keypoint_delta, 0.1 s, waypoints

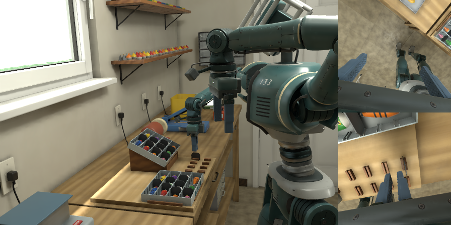R 96 516 1530, 0 100 -1, 28 1 96, 12. L 130 227 875, 0 100 0, -8 0 100, 110. Base. Camera 603, -1 22 98, 100 5 0

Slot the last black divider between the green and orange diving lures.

R504508524500499501500499502 L500500500
